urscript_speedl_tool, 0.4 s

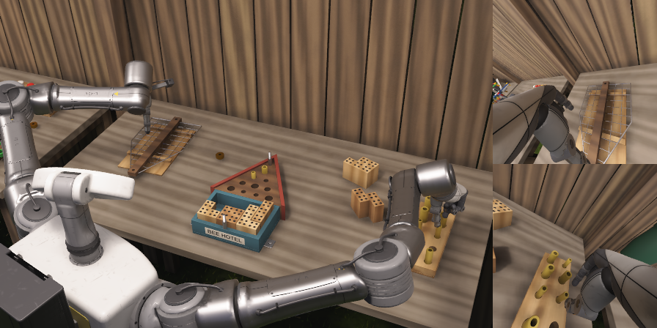R 457 1091 1203, 0 100 0, 69 0 72, 14, tips 15 29 134, 17 72 135, 7 47 80, -11 44 71. L -358 1015 1610, 0 100 -1, 39 -1 -92, 66, tips 9 5 134, 16 -107 136, 7 -47 80, -11 -44 71. Base. Camera 1188, -3 60 80, 100 4 0

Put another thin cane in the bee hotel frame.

speedl(in_tool([0.003, -0.001, 0.000, 0.00, 0.00, 0.00]), a=5) # right
rq_move(220) # right
set_thumb([0.000, 0.000, 0.000]) # right
set_index([0.000, 0.000, 0.000]) # right
set_middle([0.000, 0.000, 0.000]) # right
set_ring([0.000, 0.000, 0.000]) # right
speedl(in_tool([-0.001, -0.001, 0.000, 0.00, 0.00, 0.00]), a=5) # left
rq_move(93) # left
set_thumb([0.000, 0.000, 0.000]) # left
set_index([0.000, 0.000, 0.000]) # left
set_middle([0.000, 0.000, 0.000]) # left
set_ring([0.000, 0.000, 0.000]) # left
set_base([0.000, 0.000, 0.000])
